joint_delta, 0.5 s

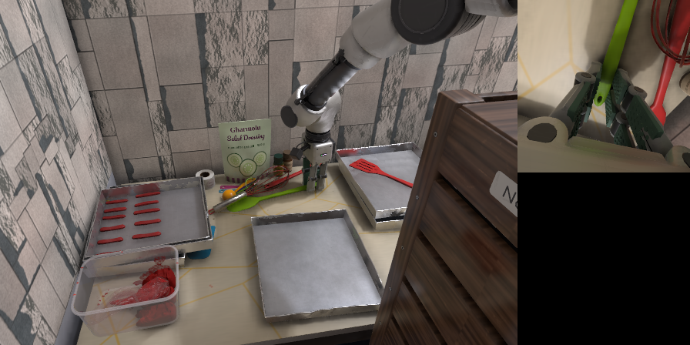R joints -30 105 35 -3 38 -68, 884 195 23, 4 -1 -100, 98 18 3, 17. Camera 86 465 624, 82 -12 -56, -15 -99 -2

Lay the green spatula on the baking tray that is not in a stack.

R498470546493487415483
